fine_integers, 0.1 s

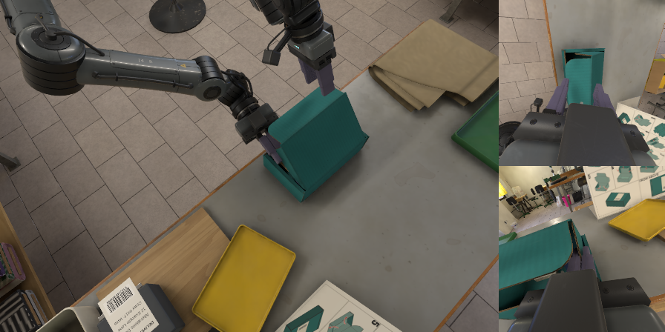R 693 -59 94, 96 -9 -26, -12 -99 -11, 6. L 656 85 207, 35 12 -93, 93 -20 32, 49. Base. Camera 901 -282 722, -35 22 -91, 65 76 -6
69328,-5921,9353,-24761,2556,-18992,597,65628,8546,20750,22812,18940,5270,4896,0,0,0

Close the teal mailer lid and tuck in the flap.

69310,-5910,9338,-24744,2579,-19004,0,66618,5958,20389,21841,20244,3434,4896,-6,0,0
